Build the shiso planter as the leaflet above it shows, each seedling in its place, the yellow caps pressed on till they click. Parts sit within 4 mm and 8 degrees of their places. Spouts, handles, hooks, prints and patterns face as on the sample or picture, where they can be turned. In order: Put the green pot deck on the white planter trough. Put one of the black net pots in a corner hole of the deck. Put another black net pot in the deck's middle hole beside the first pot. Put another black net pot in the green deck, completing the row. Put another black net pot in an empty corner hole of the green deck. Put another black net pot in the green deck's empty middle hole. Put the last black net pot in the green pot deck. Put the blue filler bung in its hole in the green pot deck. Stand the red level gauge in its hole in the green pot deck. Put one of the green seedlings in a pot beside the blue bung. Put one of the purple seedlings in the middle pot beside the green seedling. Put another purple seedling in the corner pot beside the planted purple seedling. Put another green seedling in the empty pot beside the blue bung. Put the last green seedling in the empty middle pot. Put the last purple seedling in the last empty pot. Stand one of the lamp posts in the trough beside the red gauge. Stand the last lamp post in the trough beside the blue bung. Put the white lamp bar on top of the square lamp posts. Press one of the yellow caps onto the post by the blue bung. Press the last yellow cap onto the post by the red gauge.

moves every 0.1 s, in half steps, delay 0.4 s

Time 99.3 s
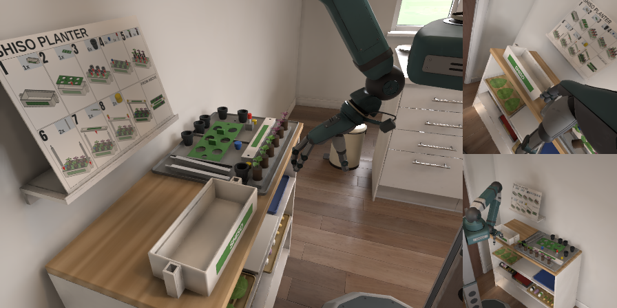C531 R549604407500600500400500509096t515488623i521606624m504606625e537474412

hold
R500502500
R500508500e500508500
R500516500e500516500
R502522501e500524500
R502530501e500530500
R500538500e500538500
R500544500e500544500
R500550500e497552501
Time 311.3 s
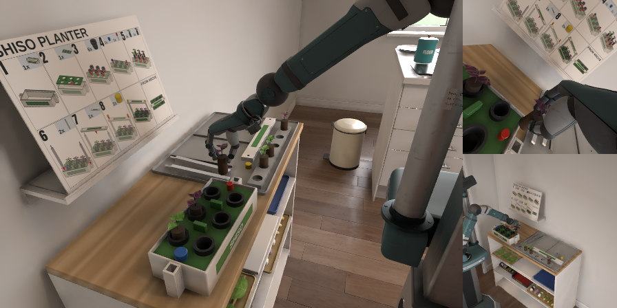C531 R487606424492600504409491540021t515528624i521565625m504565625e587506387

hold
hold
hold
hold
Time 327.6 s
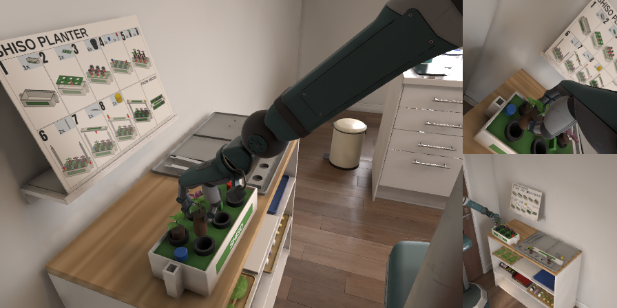C531 R478604366492600504410491543022t515527624i521565625m504564625e573500325

R500510500500500500500
hold
hold
R500500500
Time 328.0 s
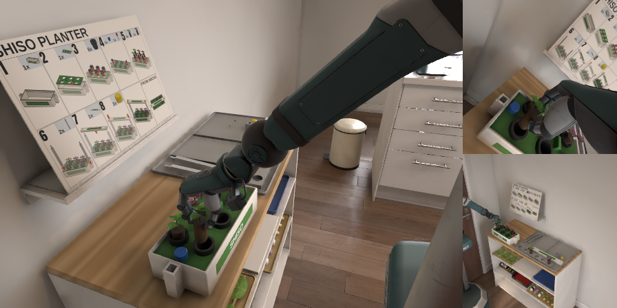C531 R478608365492600504410491542022t515527624i521565625m504564625e571500326

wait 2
R504504501
R508508503t500504499i500497500m500499500
R506510502
R504514501
R503522499t500504499m500498500
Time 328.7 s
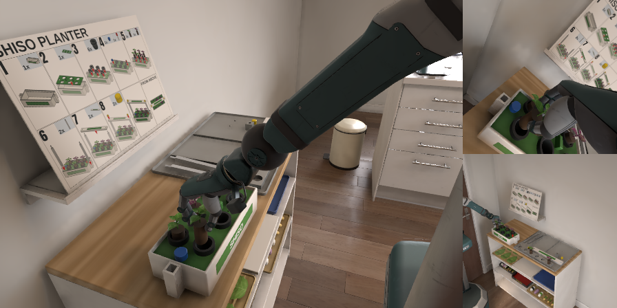C531 R478609365492600504410491542022t516527624i521565625m504563625e570501326

R502530501
R502534501
R502532501
R500524500
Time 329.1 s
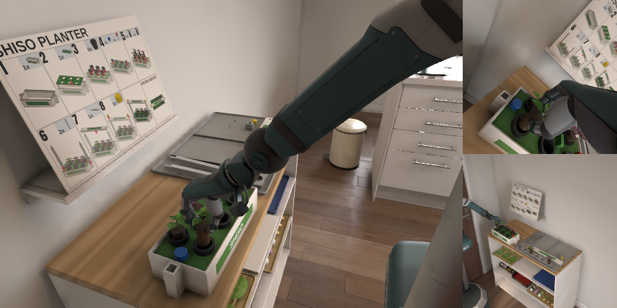C531 R479612366492600504410491543022t515527624i521565625m504563625e569502327

R500514500t500505499i499497499
R502506501i499496499
hold
hold
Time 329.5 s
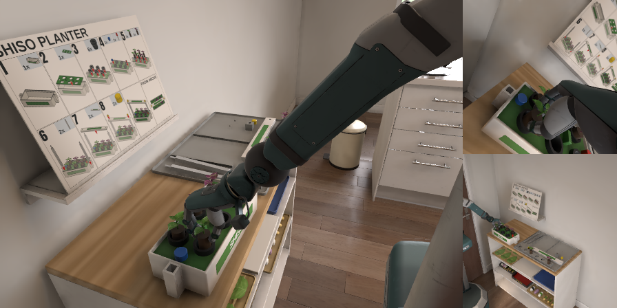C531 R479618366492600504410491543021t515527624i521565625m504563625e566504329

hold
Rt500503500i500499500
Rt501500500i500501500m500501500
Rt500498500i500502500m500502500
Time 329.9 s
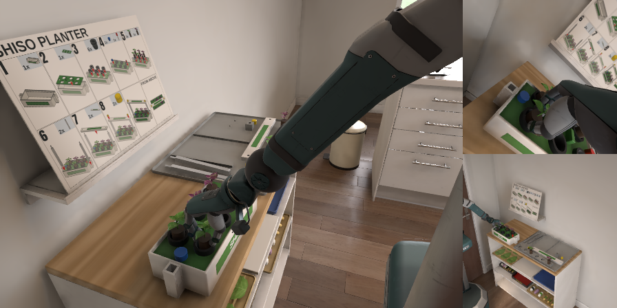C531 R479620366492600504410491543021t515528624i521564625m504563625e564505329

Rt500496500i500504500m500505500
Rt500496500i500504500
Rm500506500
Rt500499500i500502500
hold
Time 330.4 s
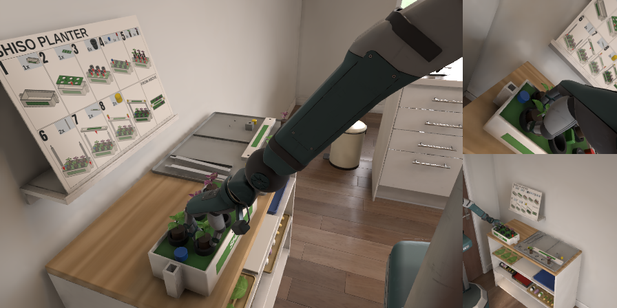C531 R479620366492600504410491543023t515527624i521565625m504564625e564505329

hold
hold
R500490500
R500478500t500494500i500506500m500505500
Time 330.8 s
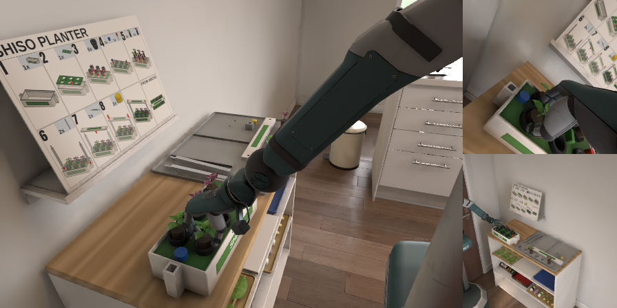C531 R479620366492600504410491543032t515523624i521569625m504570625e564505329

R501464498i500507500m500506500
R500454500
R500454500
R502462501500502500500
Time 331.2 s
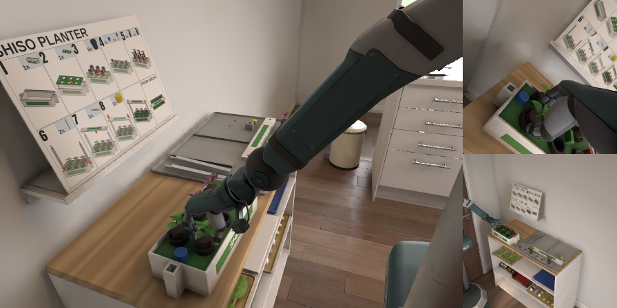C531 R479618366492600504410491543033t515523624i521570625m504571625e565504329

R501476503
R499490504
R499498504
hold
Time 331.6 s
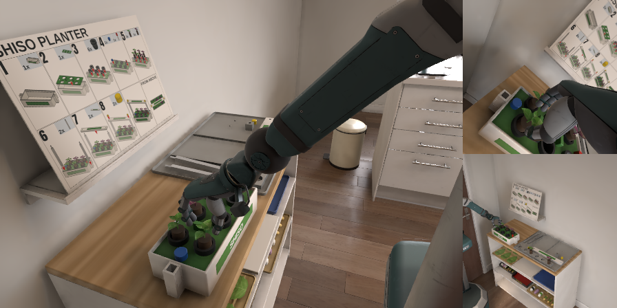C531 R479609366492600504410491543044t515517624i521577625m504577625e570501327

hold
hold
B502500500
B507500501
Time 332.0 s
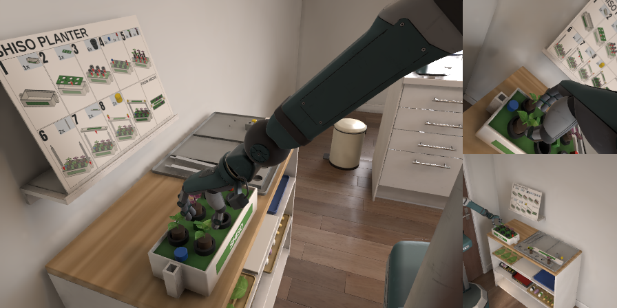C531 R479607367492600504410491543045t515517624i521577625m504577625e572500326

B515500502
B523500503
B530500503
B537500504
B544500505
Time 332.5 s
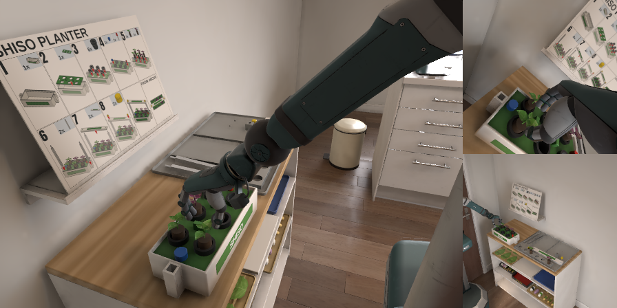C531 R480607367492600504410491543045t515517624i521577625m504577625e572500327

B550500506
B556500506
B560500507
B564501507
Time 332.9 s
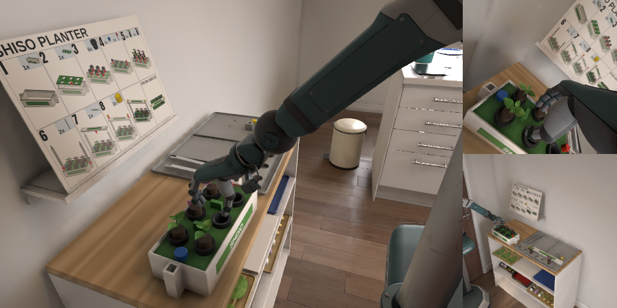C531 R485607380492600504410491542045t515517624i521577625m504577625e579500343

B567501507
B570501506
B570500506
B571500507
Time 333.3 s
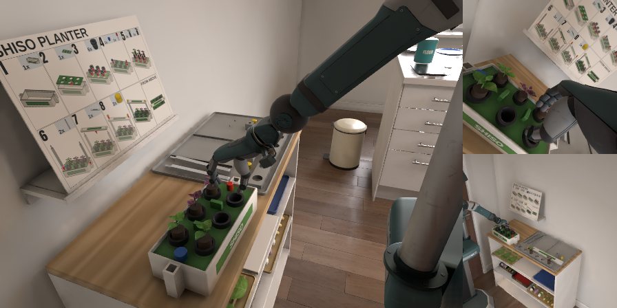C531 R495607400492600504409491541045t515517624i521577625m504577625e589500365

B571501508
B569501508
B567500505
B565500505
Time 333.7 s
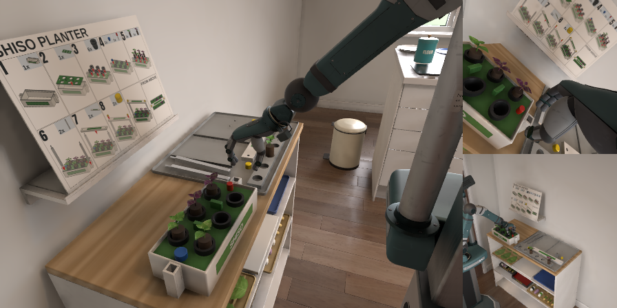C531 R504607422492600504408491539045t515517624i521577625m504577625e598500386

B561500507
B556501507
B550500506
B544500504
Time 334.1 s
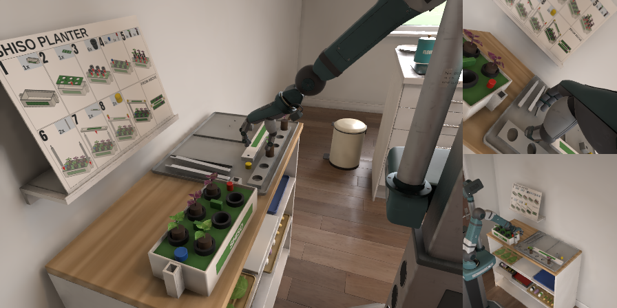C531 R516607451492600503408491537045t515517624i521577625m504577625e612500420

B538500503
B531500504
B524500502
B516500502
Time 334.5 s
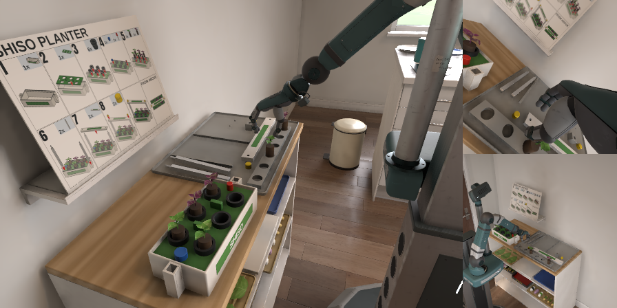C531 R523607470492600503407491535045t515517624i521577625m504577625e619500440

B508500501
hold
hold
hold
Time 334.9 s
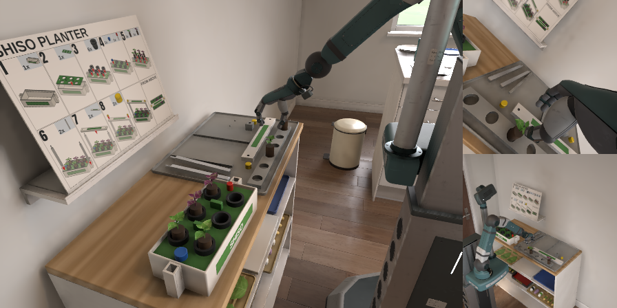C531 R527607481492600503407491534045t515517624i521577625m504577625e623500450

hold
R502510501
R503522499
R502532501
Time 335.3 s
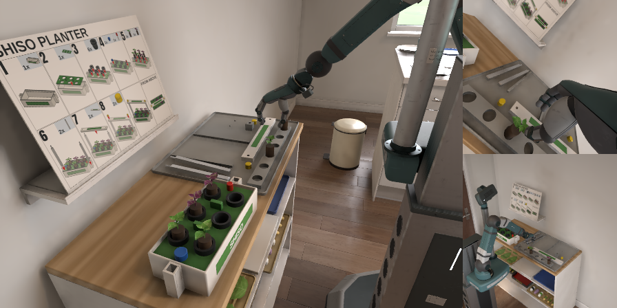C531 R527607482492600503406491534045t515517624i521577625m504577625e623500451

R502536501
R502528501
R502518501
R500508500
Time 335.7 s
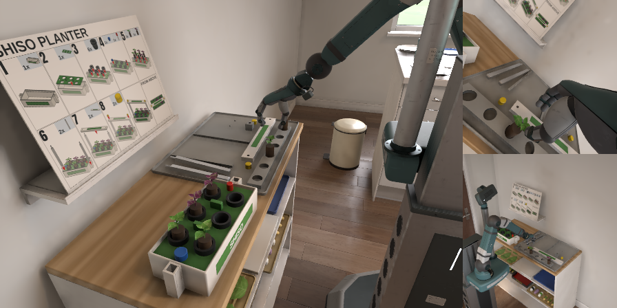C531 R528609482491600503407491534045t515517624i521577625m504577625e622501451

hold
hold
hold
hold
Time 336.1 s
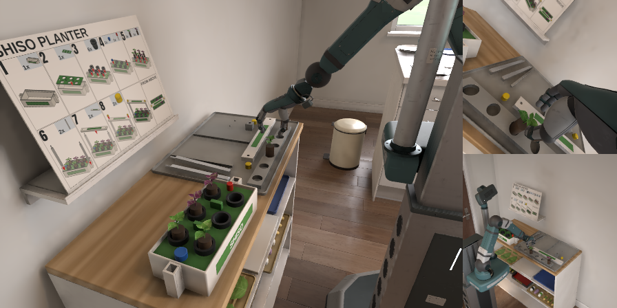C531 R528616482492600503407491534045t515517624i521577625m504577625e619503452

R500510500
R497522501
R496536501
R497546501
R500546500
